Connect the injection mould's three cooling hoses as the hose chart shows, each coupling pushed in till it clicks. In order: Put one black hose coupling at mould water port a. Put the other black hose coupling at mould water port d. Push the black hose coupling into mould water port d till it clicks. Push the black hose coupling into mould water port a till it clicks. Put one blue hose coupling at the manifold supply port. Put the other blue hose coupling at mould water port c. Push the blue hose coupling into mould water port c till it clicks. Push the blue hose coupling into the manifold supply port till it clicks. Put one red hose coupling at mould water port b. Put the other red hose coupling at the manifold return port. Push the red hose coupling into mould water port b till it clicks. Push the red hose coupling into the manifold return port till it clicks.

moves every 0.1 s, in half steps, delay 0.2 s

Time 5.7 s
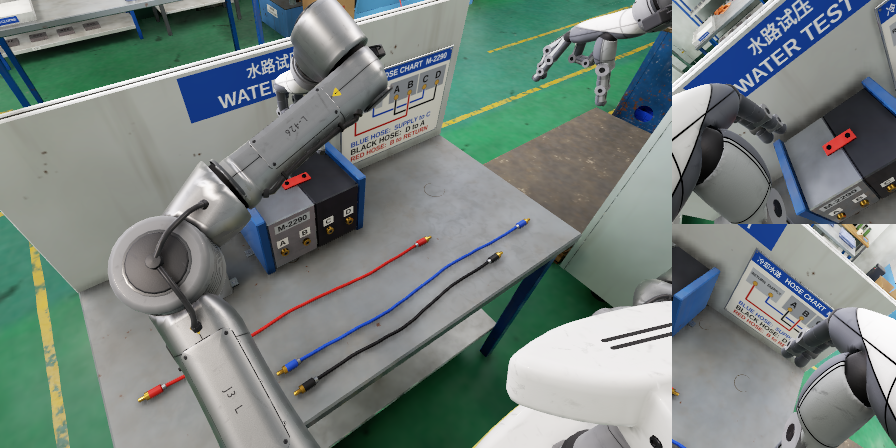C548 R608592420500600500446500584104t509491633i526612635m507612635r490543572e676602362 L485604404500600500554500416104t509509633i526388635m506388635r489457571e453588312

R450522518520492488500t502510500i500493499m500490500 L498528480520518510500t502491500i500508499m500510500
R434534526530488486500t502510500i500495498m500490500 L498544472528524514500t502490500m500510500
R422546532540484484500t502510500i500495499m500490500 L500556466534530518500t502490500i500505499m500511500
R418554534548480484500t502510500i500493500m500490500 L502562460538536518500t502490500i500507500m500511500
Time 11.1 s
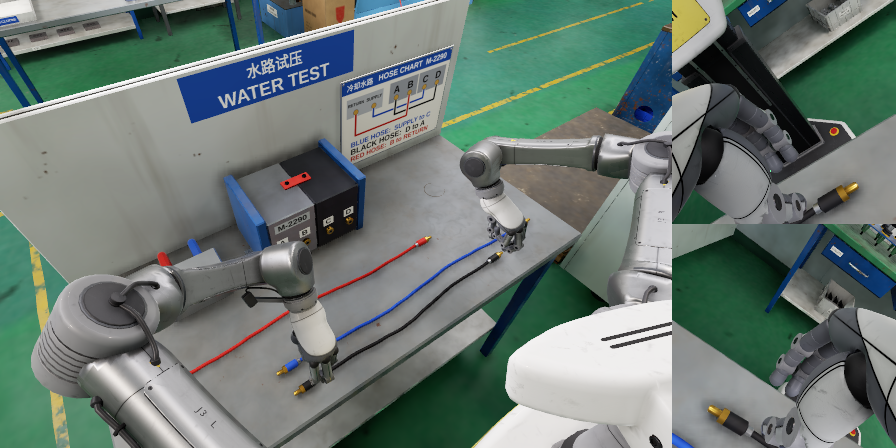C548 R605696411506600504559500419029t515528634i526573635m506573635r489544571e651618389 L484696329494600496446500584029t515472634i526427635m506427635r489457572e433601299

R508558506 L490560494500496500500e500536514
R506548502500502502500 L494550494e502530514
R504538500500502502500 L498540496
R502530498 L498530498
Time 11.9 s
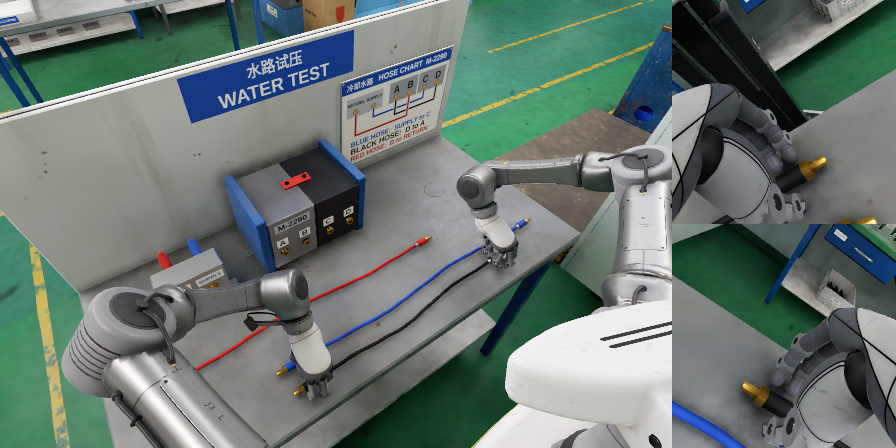C548 R607716413505600503556500417029t515528634i526573635m506573635r489544571e649627391 L482716328494600495443501582029t515472634i526427635m506427635r489457572e432613303

Rm500501501 Lt500499500
Lm501498501
Rt500501500i500499500m500500501 Lt500498500i500501500m500500501
Rt501504500i500495500m500497501 Lt501495500i500504500m500504501
hold
Rt501504500i500495500m500496501 L498506498500498502500t501495500i500505500m500504500
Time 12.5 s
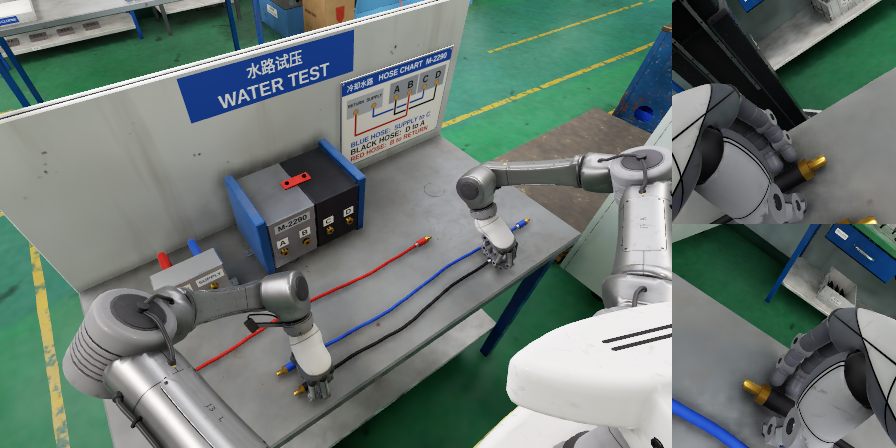C548 R607716413505600504556500417028t515528634i526573635m507573634r489544571e649627392 L482716328494600496443500582028t515472634i526427635m507428635r489457572e432613303

Rt501503500i500495500m500496500 L498506500t501496500i500505500m500504500
Rt500503500i500495500 Li500505500m500504500
Rt501503500i500495500m500496501 Lt501496500i500505500m500504501
Rt501503500i500499500m500497501 Lt500501500i500501500
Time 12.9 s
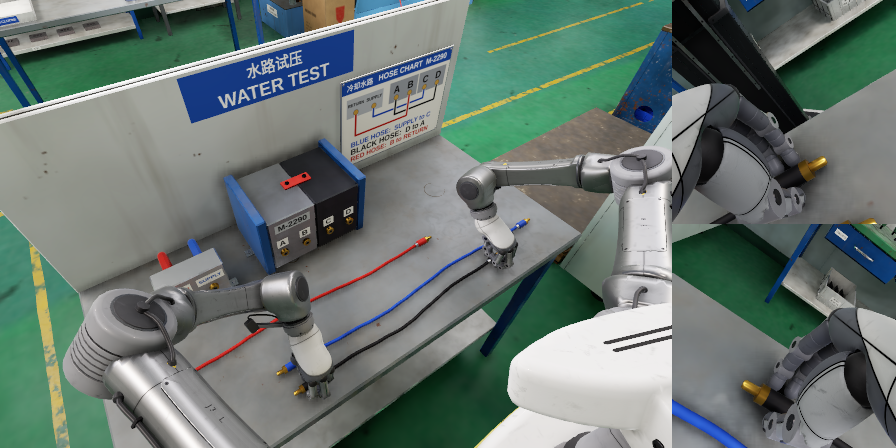C548 R607716413505600503556500417018t516533634i526566635m507568634r489544571e649627392 L482716328494600496443500582017t516466634i526434635m507433635r489457572e432613303

Rt500499500m500496501 Lt501491497i499504498m500502499r500500499
Rm500496501 Lt502481493i498508497m500506497r500500497
Rt501506499i499496499m500499500 Lt503473489i498512495m499509495
Rt502517495i498491497m500496497r500500497 Lt502475491m499510496r500500497
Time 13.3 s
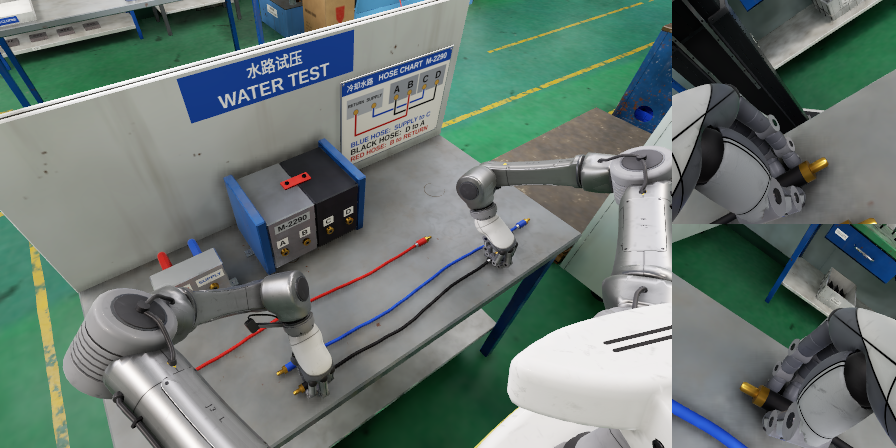C548 R607716413505600503556500417016t516533634i526565636m507565635r489544571e649627392 L483716328494600496443500582014t516465634i525436635m507435634r489457571e432613303

Rt503526491i498488496m499492496 Lt502476491r500500497
Rt503527490i498487495m499489495r500500497 Lt502477491r500500497
R502500498t503526490r500500497 L498502498t502477491i498513496r500500497
R502494498t502526490i497487495r500500497 L498494498t502477491r500499497
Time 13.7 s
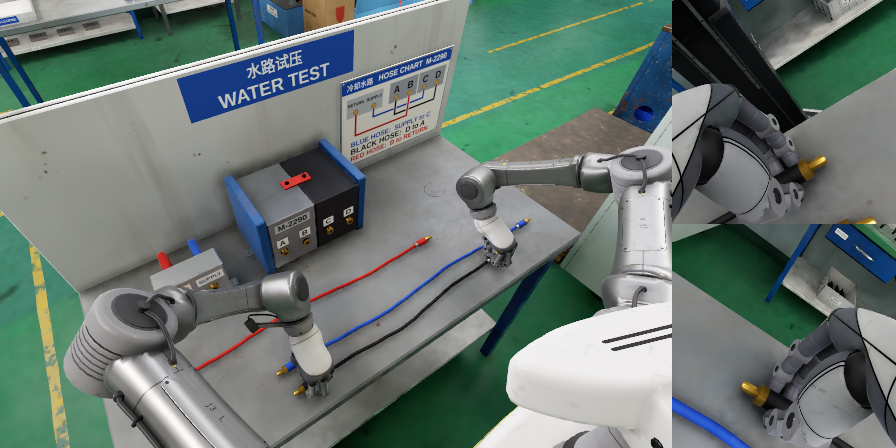C548 R607716413505600504556500417012t516535634i526563635m506564634r489544569e649627392 L482716328494600495443500582012t516463633i526435635m506435634r489457567e432613303

R500482498t502526490r500500497 L498484498t502477491r500499497
R494464498500498500500t502525490r500501497 L498468502502504500500t502477491r500499497
R484454500502492502500t502525490r500501497e492478502 L496454508504508498500t502477491r500499498
R462456508502482506500t502525491i498486495r500501497e472478512 L490454528506518498500t502477491r500499498
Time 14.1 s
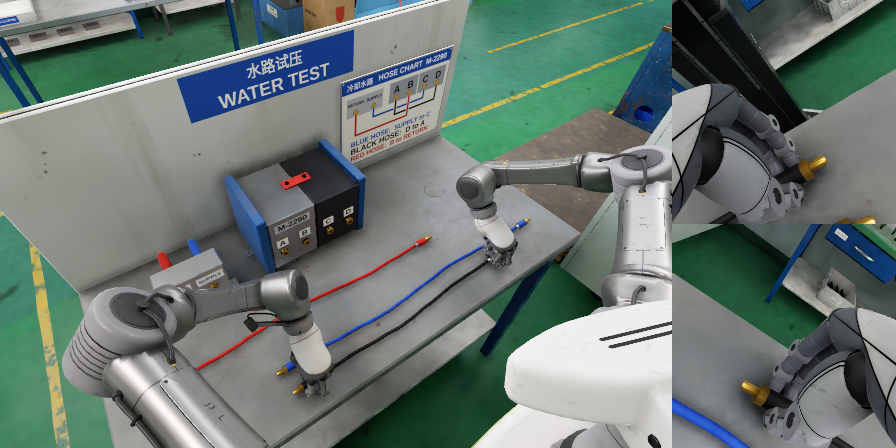C548 R607714414505600504556500417012t516536634i525563635m506564634r489544565e649625391 L482714328494600495443500582012t516463633i526436635m506435634r489456563e432611302

R440460518502472508500t502525491e458490520 L484462550508528498500t502477491r500499499
R420468526502462510500t502525491r500501498 L478470568510538498500t501477491r500499499
R408474530502458512500t502525490 L474474580514546498500t501477491
R404474528502456514500t502525490r500501499 L474474582516548498500t501477491
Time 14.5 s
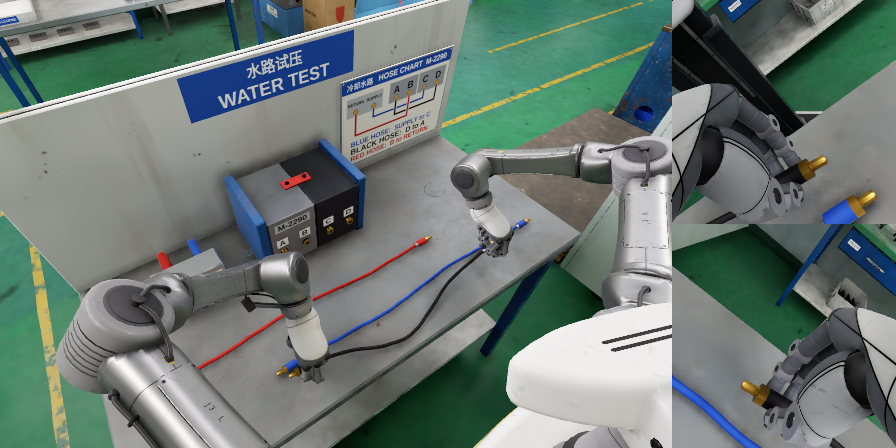C548 R597705417499600505568504427012t516536634i526563635m506564634r489545561e642622394 L480705337495600501457497590012t516463633i526436635m506435634r489454560e436606305

R404472528504454514500t502525490 L474474580516548498500t501477491
R404474524504454514500t502525490 L476476578516548498500t501477491e534494532
R402476520504456516500t501525491 L478478578516548498500t501477491m500511495
R402484512504456516500t501525491 L486484572516548498500t501477491
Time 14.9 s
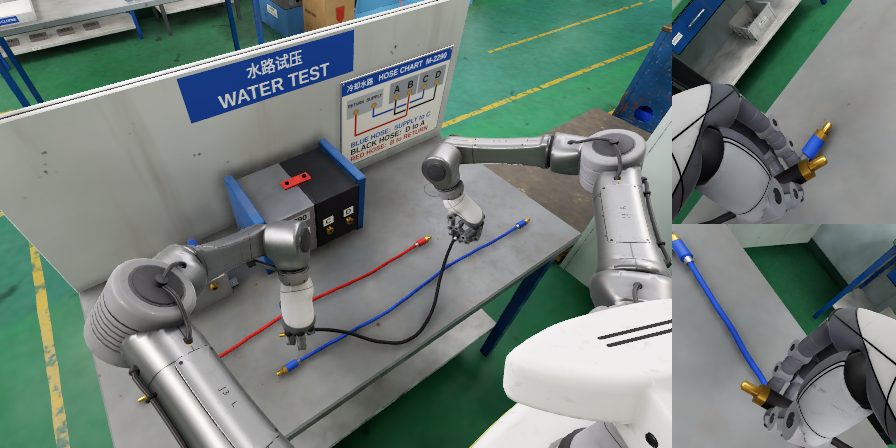C548 R576700424488599504588513455012t516536634i526563635m506564635r489546560e628621399 L474700355501599513491487599012t516463633i526436635m506435634r489454560e442605311

R402490502504454516500t501525491 L492490564516546498500t501477491
R402494490504454514500t501525490 L498494556516546498500t501477491
R404496484504454514500t501525490 L502498552516548498500t501477491
R402498482504454516500t501525490 L504500552516548498500t501477491
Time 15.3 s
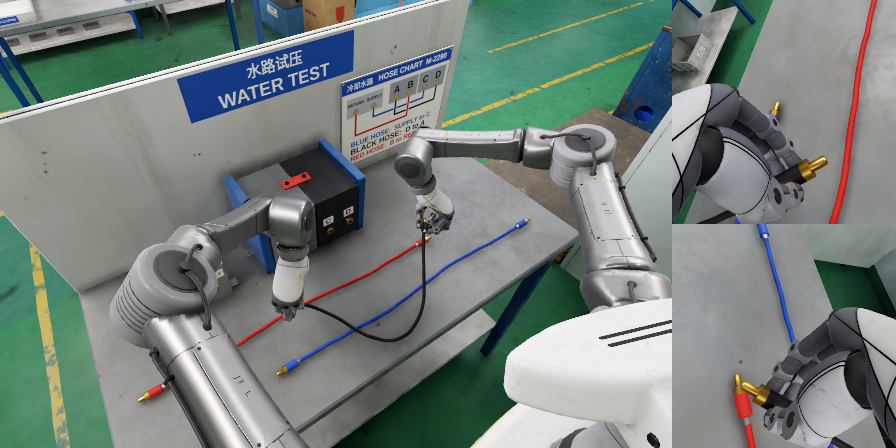C548 R554697426476597500596524487012t516536634i526563635m506564635r489546560e616621402 L471697371510597522525477594012t516463633i526436635m508435634r489454560e447605315

R402498484504456516500t501525490 L504500552516548496500t501477491
R404500486504456516500t501525491e444504502 L502500552516546496500t501477491
R410502488502456516500t501525491e448502500 L502504550516546498500t501477491
R428508494502460514500t501525490e462510500 L498508542514542498500t501477491
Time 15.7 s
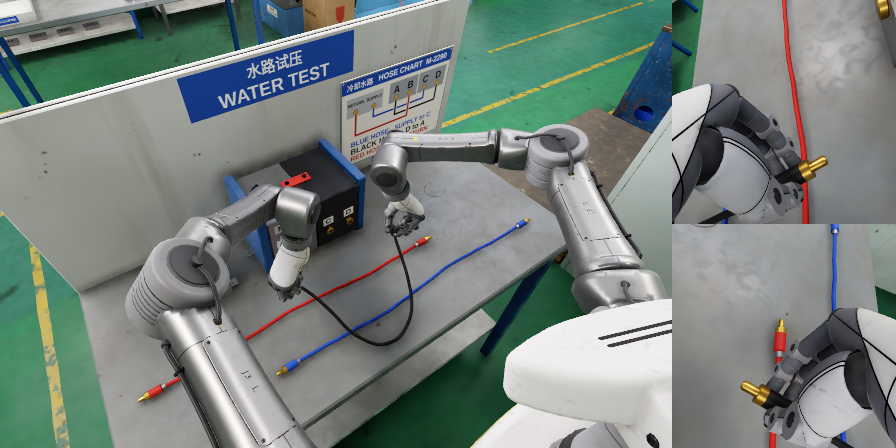C548 R532697422467594492592534520012t516536634i526563635m506564635r489546560e604622402 L472697383521594526556466576012t516463633i526436635m508435634r489454560e449606317

R450512500504466512500t501525490e474520502 L496512532514536498500t501477491
R472514504502476508500t501525490e484520502 L494514522510526498500t501477491
R488512504502486506500t501525490e496510500 L496512510506516498500t501477491
Rt501525490e498508500 L498506502t501477492
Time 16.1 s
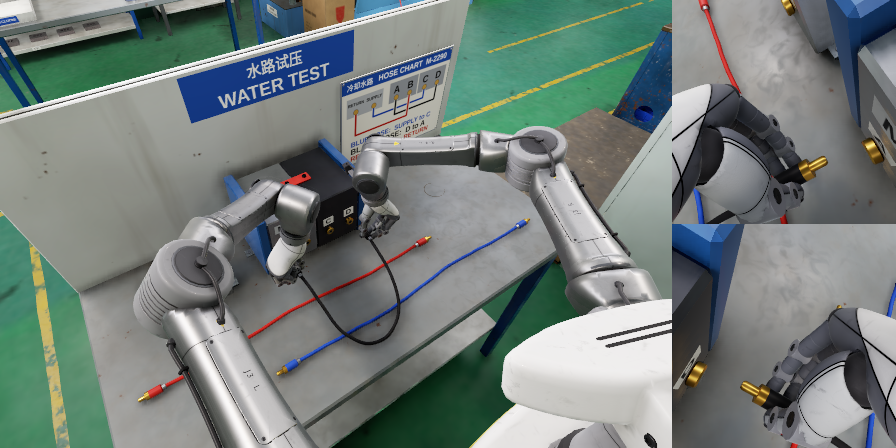C548 R517699422463591483579541546012t516536634i526563635m506564635r489546560e598624403 L472699392531591527574459553012t516463633i526436635m508435634r489454560e449608318

Rt501524490 Lt501477492
Rt500524490 L500496498502500500500t501477491
Rt500524491 Lt501477491
R498498498t500524491 L498500498t501477491
